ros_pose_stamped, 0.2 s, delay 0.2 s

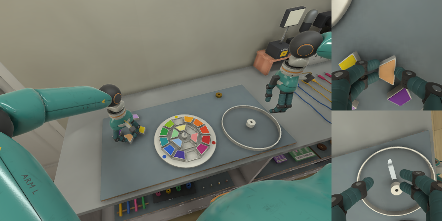R 385 -378 119, -1 0 -100, -94 34 0, 42, tips 0 -30 146, 12 29 147, -12 29 147. L 541 182 39, 1 0 -100, -36 93 0, 22, tips 0 20 145, 12 -19 146, -12 -19 146. Base. Camera 117 127 591, 65 -19 -73, -37 -93 -9
right_pose: {position: {x: 0.3848, y: -0.3781, z: 0.1191}, orientation: {x: 0.574, y: -0.819, z: -0.002, w: 0.002}}
right_gripper: {position: 0.0415}
right_thumb: {thumb_x: 0.0000, thumb_y: -0.0300, thumb_z: 0.1458}
right_index: {index_x: 0.0115, index_y: 0.0287, index_z: 0.1466}
right_middle: {middle_x: -0.0115, middle_y: 0.0285, middle_z: 0.1471}
left_pose: {position: {x: 0.5411, y: 0.1817, z: 0.0386}, orientation: {x: -0.183, y: 0.983, z: -0.001, w: 0.003}}
left_gripper: {position: 0.0217}
left_thumb: {thumb_x: 0.0000, thumb_y: 0.0199, thumb_z: 0.1447}
left_index: {index_x: 0.0115, index_y: -0.0188, index_z: 0.1463}
left_middle: {middle_x: -0.0115, middle_y: -0.0189, middle_z: 0.1462}
base: {forward: 0.0000, left: 0.0000, turn_left: 0.000}

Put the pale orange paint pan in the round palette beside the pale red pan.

right_pose: {position: {x: 0.3848, y: -0.3779, z: 0.1191}, orientation: {x: 0.574, y: -0.819, z: -0.001, w: 0.002}}
right_thumb: {thumb_x: 0.0000, thumb_y: -0.0295, thumb_z: 0.1458}
right_index: {index_x: 0.0115, index_y: 0.0283, index_z: 0.1466}
right_middle: {middle_x: -0.0115, middle_y: 0.0286, middle_z: 0.1470}
left_pose: {position: {x: 0.5280, y: 0.1381, z: 0.0829}, orientation: {x: 0.084, y: 0.996, z: -0.003, w: 0.003}}
left_gripper: {position: 0.0071}
left_thumb: {thumb_x: 0.0000, thumb_y: 0.0127, thumb_z: 0.1425}
left_index: {index_x: 0.0115, index_y: -0.0127, index_z: 0.1447}
left_middle: {middle_x: -0.0115, middle_y: -0.0135, middle_z: 0.1447}
base: {forward: -0.0002, left: -0.0001, turn_left: 0.000}
